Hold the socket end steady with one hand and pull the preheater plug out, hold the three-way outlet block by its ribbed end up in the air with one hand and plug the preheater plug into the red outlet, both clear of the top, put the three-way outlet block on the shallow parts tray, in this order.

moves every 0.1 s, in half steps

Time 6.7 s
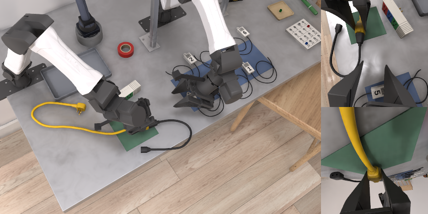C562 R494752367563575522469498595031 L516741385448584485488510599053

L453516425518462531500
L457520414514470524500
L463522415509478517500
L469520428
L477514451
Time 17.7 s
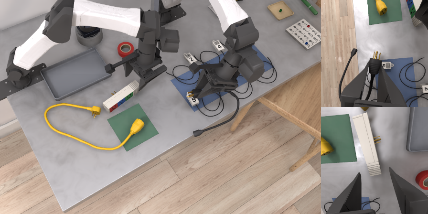C562 R484741404494600495432500573069 L536729386470591472471519594026

hold
hold
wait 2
R497504496
R499522496493498505500
R501542496488496510497
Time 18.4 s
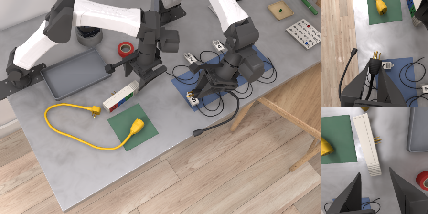C562 R484742404493600494431500573069 L536729386470591472471519594026

R503558495484496513500
R505560495482496513496
R507548493483496509500
R507538491485498507500
hold
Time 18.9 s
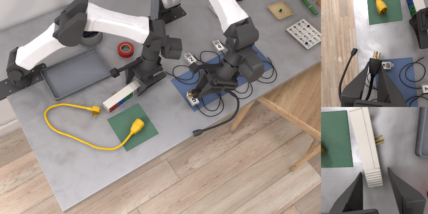C562 R484752403485598486429499570062 L536729386470591472471519594026

R505514493
hold
R504502497496500499460
R504502497496500499460
R504502497498500498460
